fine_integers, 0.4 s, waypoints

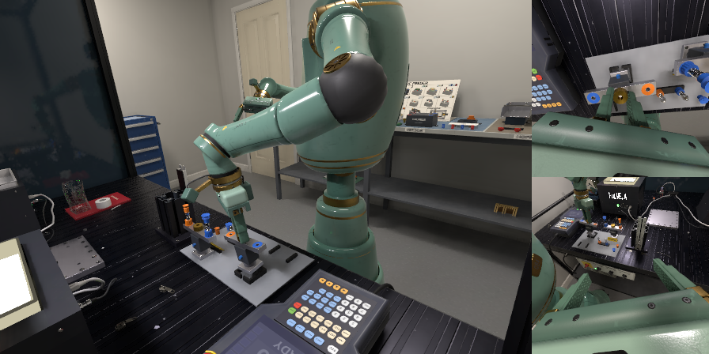R 321 -109 295, 23 82 -53, 97 -19 13, 110. L 264 409 121, -13 -1 -99, 48 -88 -5, 23. Base. Camera 109 954 450, 15 -93 -33, -99 -13 -8
32112,-10851,29548,-17708,-15679,-11020,11000,26415,40892,12054,-30174,-7773,2051,2334,0,0,0

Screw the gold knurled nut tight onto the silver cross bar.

32055,-10906,29475,-17689,-15649,-11032,11000,27106,40842,11384,-30041,-7595,3201,69,-3,-6,0
